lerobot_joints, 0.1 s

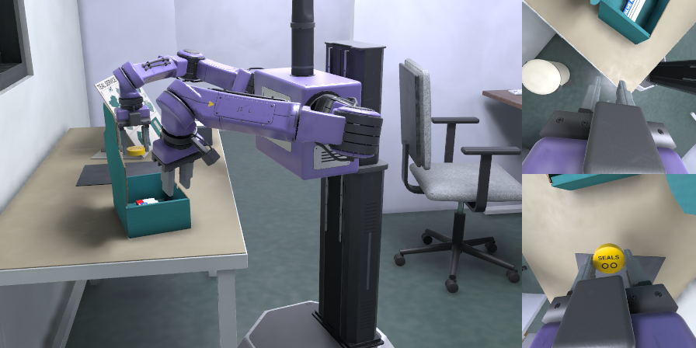R joints 113 58 74 109 -42 -110 -6, 476 -246 126, -1 -1 -100, 100 0 -1, 54. L joints 115 70 77 101 -25 -105 -7, 484 282 180, -1 -42 -91, -94 -30 15, 32. Torso joints 591. Base. Camera 758 1451 585, -35 -88 -31, -93 38 -2
{"right_j1.pos": 113.4, "right_j2.pos": 58.1, "right_j3.pos": 73.7, "right_j4.pos": 108.7, "right_j5.pos": -41.6, "right_j6.pos": -110.1, "right_j7.pos": -5.9, "right_grip.pos": 57, "left_j1.pos": 115.3, "left_j2.pos": 70.3, "left_j3.pos": 76.5, "left_j4.pos": 100.7, "left_j5.pos": -25.5, "left_j6.pos": -104.5, "left_j7.pos": -6.5, "left_grip.pos": 34, "t1.pos": 591.2, "forward.pos": 0.0, "left.pos": 0.0, "turn_left.pos": 0.0}

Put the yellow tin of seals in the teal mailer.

{"right_j1.pos": 111.8, "right_j2.pos": 46.1, "right_j3.pos": 75.4, "right_j4.pos": 105.8, "right_j5.pos": -41.5, "right_j6.pos": -105.8, "right_j7.pos": 0.8, "right_grip.pos": 55, "left_j1.pos": 115.2, "left_j2.pos": 70.3, "left_j3.pos": 76.5, "left_j4.pos": 100.7, "left_j5.pos": -25.4, "left_j6.pos": -104.5, "left_j7.pos": -6.6, "left_grip.pos": 34, "t1.pos": 591.4, "forward.pos": 0.0, "left.pos": 0.0, "turn_left.pos": 0.0}
